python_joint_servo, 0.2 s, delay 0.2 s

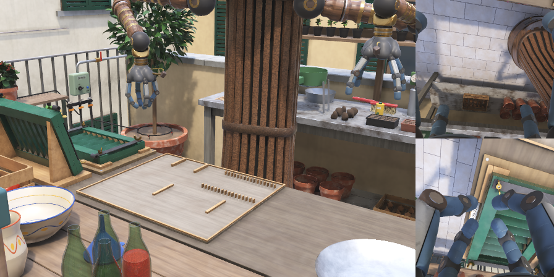R joints 101 98 -127 145 63 -63 92, 298 -440 230, 0 0 -100, 72 -69 0, 36, tips 0 -28 178, 28 0 179, 0 28 179, -28 0 178. L joints 105 81 -84 130 87 -101 154, 395 549 404, 0 0 -100, 63 -77 0, 195, tips 0 110 179, 110 0 179, 0 -110 179, -110 0 179. Torso joints 560. Base. Camera 2086 582 728, -89 -35 -31, -37 93 1
right.servo_j([1.757, 1.711, -2.208, 2.534, 1.102, -1.102, 1.606])
right.gripper.move(0.036)
right.move_thumb(0.000, -0.028, 0.178)
right.move_index(0.028, 0.000, 0.179)
right.move_middle(0.000, 0.028, 0.179)
right.move_ring(-0.028, 0.000, 0.178)
left.servo_j([1.827, 1.419, -1.459, 2.269, 1.523, -1.757, 2.687])
left.gripper.move(0.195)
left.move_thumb(0.000, 0.110, 0.179)
left.move_index(0.110, 0.000, 0.179)
left.move_middle(0.000, -0.110, 0.179)
left.move_ring(-0.110, 0.000, 0.179)
torso.move(0.560)
base.move(0.000, 0.000, 0.000)

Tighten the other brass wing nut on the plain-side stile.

finish()
